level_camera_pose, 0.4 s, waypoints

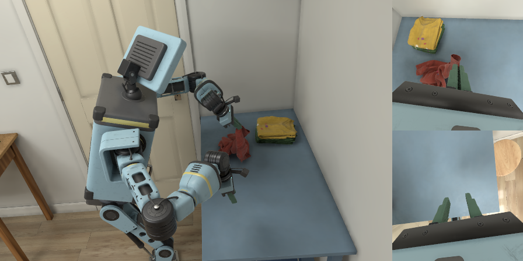R 40 975 925, 25 97 8, 0 8 -100, 38. L 103 893 1284, 56 81 15, -7 23 -97, 3. Base. Camera 1157, -6 57 82, 99 11 0
R510744481525597508500508400038 L526723571556581515493523403003 B500500500

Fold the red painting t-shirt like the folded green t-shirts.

L526723571556581515493523403006 B499485491
